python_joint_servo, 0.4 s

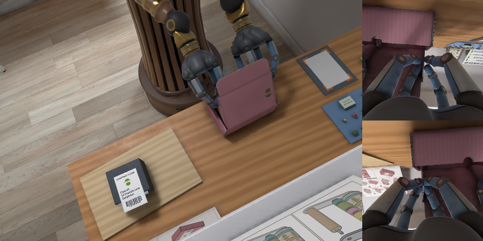R joints -4 -22 -17 105 -43 -26 1, 585 -78 912, 90 6 -44, 29 67 69, 3, tips 0 -11 179, 12 1 179, 0 12 179, -12 0 178. L joints -3 -23 -15 106 -46 -26 5, 579 109 912, 90 0 -43, -33 65 -69, 18, tips 0 19 178, 17 0 178, 0 -18 179, -18 1 178. Torso joints 569. Base. Camera 837 -270 1601, -33 8 -94, 42 91 -7
right.servo_j([-0.075, -0.379, -0.288, 1.839, -0.743, -0.450, 0.012])
right.gripper.move(0.003)
right.move_thumb(0.000, -0.011, 0.179)
right.move_index(0.012, 0.001, 0.179)
right.move_middle(0.000, 0.012, 0.179)
right.move_ring(-0.012, 0.000, 0.178)
left.servo_j([-0.058, -0.408, -0.266, 1.857, -0.803, -0.452, 0.082])
left.gripper.move(0.018)
left.move_thumb(0.000, 0.019, 0.178)
left.move_index(0.017, 0.000, 0.178)
left.move_middle(0.000, -0.018, 0.179)
left.move_ring(-0.018, 0.001, 0.178)
torso.move(0.569)
base.move(0.000, 0.000, 0.000)

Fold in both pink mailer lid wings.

right.servo_j([-0.076, -0.380, -0.288, 1.838, -0.744, -0.447, 0.012])
right.gripper.move(0.000)
right.move_thumb(0.001, 0.002, 0.172)
right.move_index(-0.005, -0.006, 0.169)
right.move_middle(-0.003, -0.006, 0.168)
right.move_ring(0.002, 0.003, 0.170)
left.servo_j([-0.058, -0.408, -0.265, 1.857, -0.802, -0.453, 0.081])
left.gripper.move(0.027)
left.move_thumb(0.000, 0.025, 0.179)
left.move_index(0.021, 0.000, 0.178)
left.move_middle(0.000, -0.022, 0.179)
left.move_ring(-0.021, 0.000, 0.178)
